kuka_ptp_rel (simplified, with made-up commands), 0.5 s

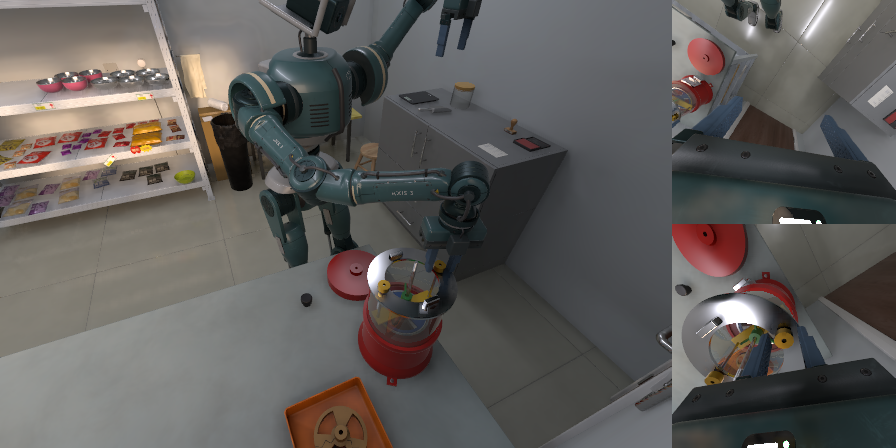R joints 79 14 -55 48 60 -105 69, 622 -179 275, 0 -1 -100, 69 73 0, 38. L joints -9 134 48 99 -39 108 -139, 317 269 578, 0 0 -100, 0 100 0, 110. Torso joints 482. Base. Camera 763 -653 775, -52 54 -66, 72 70 1

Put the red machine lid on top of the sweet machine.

R: PTP_REL {A1 8.06, A2 -0.39, A3 0.35, A4 -0.69, A5 3.36, A6 -7.09, A7 -5.85}
R: GRIP(57.6)
L: PTP_REL {A1 -0.04, A2 0.09, A3 0.02, A4 -0.05, A5 0.03, A6 -0.02, A7 0.01}
